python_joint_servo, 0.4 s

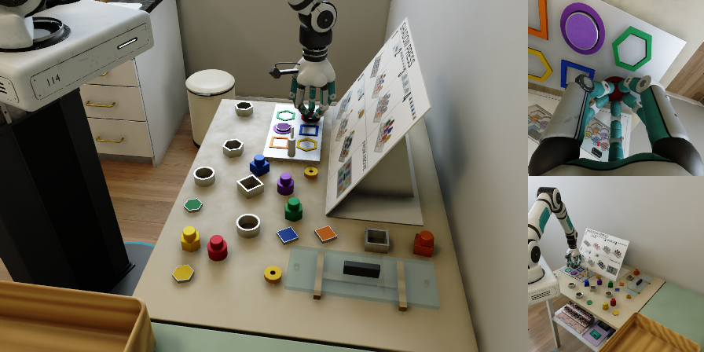R joints -52 58 85 0 37 -25, 430 468 811, 0 0 -100, 23 97 0, 22, tips 0 -18 144, 19 -6 146, 11 15 145, -11 16 145, -19 -7 146. Torso joints 745. Base. Camera 834 -488 1418, -39 68 -62, 87 49 -1
arm.servo_j([-0.901, 1.016, 1.482, -0.003, 0.643, -0.434])
arm.gripper.move(0.022)
arm.move_thumb(0.000, -0.018, 0.144)
arm.move_index(0.019, -0.006, 0.146)
arm.move_middle(0.011, 0.015, 0.145)
arm.move_ring(-0.011, 0.016, 0.145)
arm.move_little(-0.019, -0.007, 0.146)
torso.move(0.745)
base.move(0.000, 0.000, 0.000)

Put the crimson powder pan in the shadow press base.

arm.servo_j([-0.902, 1.008, 1.489, -0.004, 0.642, -0.433])
arm.gripper.move(0.050)
arm.move_thumb(0.000, -0.032, 0.146)
arm.move_index(0.031, -0.010, 0.147)
arm.move_middle(0.019, 0.026, 0.147)
arm.move_ring(-0.019, 0.027, 0.147)
arm.move_little(-0.031, -0.010, 0.147)
